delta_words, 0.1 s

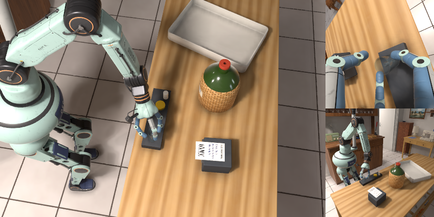R -38 1294 606, 24 78 -57, -29 62 73, 51, tips 0 -34 146, 29 17 146, -29 17 146. Base. Camera 1381, 0 87 49, 100 0 0

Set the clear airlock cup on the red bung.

R right 0 tipaway 0 close 8t500502500i497498500m504498500 B500500500
